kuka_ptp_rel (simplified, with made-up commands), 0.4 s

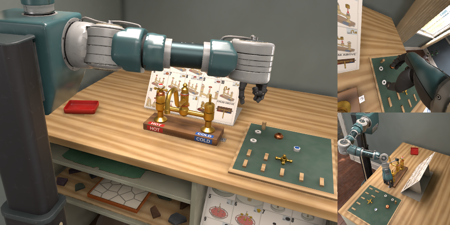R joints 70 84 -82 98 49 -67 78, 495 -527 1028, 0 0 -100, 60 -80 0, 48, tips 15 15 125, 24 78 125, 7 78 125, -10 40 66, -22 39 59. Torso joints 805. Base. Camera -636 -498 1512, 87 22 -45, 25 -97 2

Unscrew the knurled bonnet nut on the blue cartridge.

PTP_REL {A1 1.54, A2 -0.68, A3 3.47, A4 13.79, A5 -0.66, A6 -13.13, A7 8.05}
